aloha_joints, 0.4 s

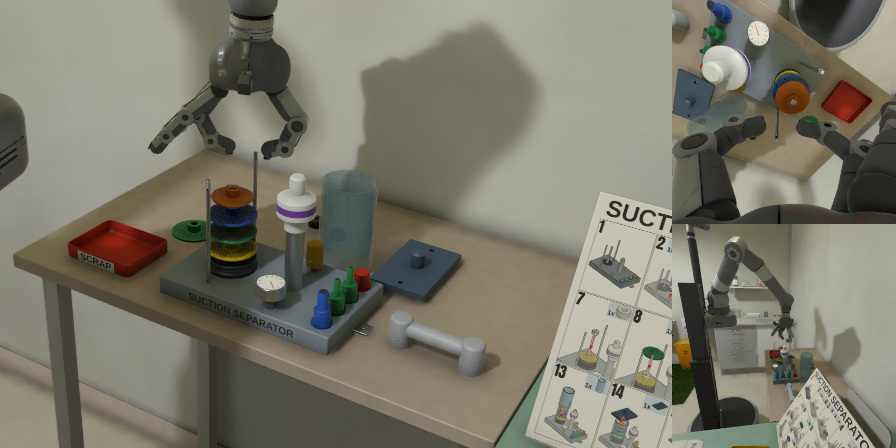R joints 73 44 50 116 -61 52 -109, 466 -248 218, 0 3 -100, -19 98 3, 37, tips 0 -35 159, 30 123 158, 0 25 159, -30 118 163. Torso joints 929. Base. Camera -741 -644 782, 86 18 -47, 24 -97 6
[1.278, 0.762, 0.876, 2.026, -1.059, 0.901, -1.898, 0.24, 0.000, -0.035, 0.159, 0.030, 0.123, 0.158, 0.000, 0.025, 0.159, -0.030, 0.118, 0.163, 0.929, 0.000, 0.000, 0.000]

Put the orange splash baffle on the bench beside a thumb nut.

[1.274, 0.784, 0.866, 2.077, -1.102, 0.852, -1.876, 0.22, 0.000, -0.030, 0.158, 0.030, 0.124, 0.157, 0.000, 0.027, 0.161, -0.030, 0.126, 0.156, 0.929, 0.000, 0.000, 0.000]
